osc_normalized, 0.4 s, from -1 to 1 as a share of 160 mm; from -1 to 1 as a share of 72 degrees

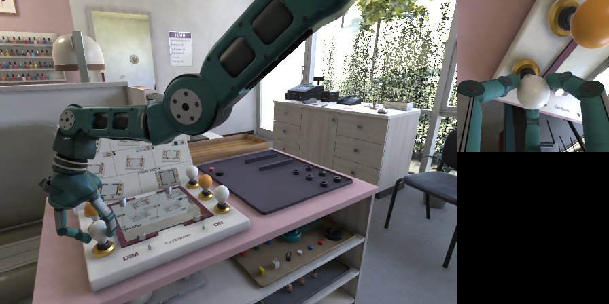R 567 165 88, -7 -25 -97, -24 -94 26, 40, tips 0 -28 152, 25 14 153, -25 15 153. Base. Camera 21 375 427, 60 -74 -30, -78 -62 -2

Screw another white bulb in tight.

[-0.008, -0.003, 0.003, 0.004, -0.002, 0.412, 0.19, 0.000, -0.083, 0.002, 0.070, 0.041, -0.002, -0.077, 0.045, -0.004, 0.000, 0.000, 0.000]
